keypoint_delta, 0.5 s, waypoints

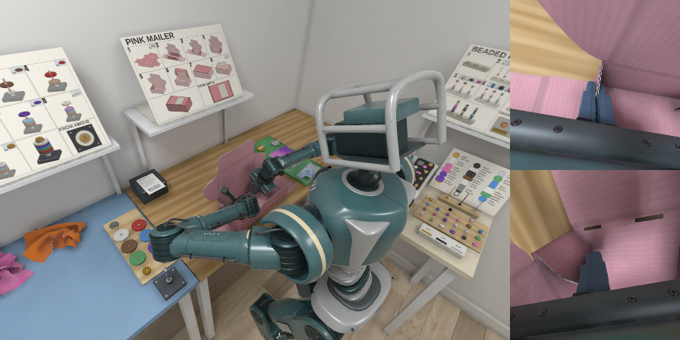R 44 825 821, -28 92 27, 64 38 -66, 0. L -87 807 697, -50 69 53, 72 -1 70, 2. Base. Camera 1663, 3 65 76, 100 -5 0

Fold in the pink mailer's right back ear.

R522496520501508477502505476 L500505499495500497502500503 B500500500
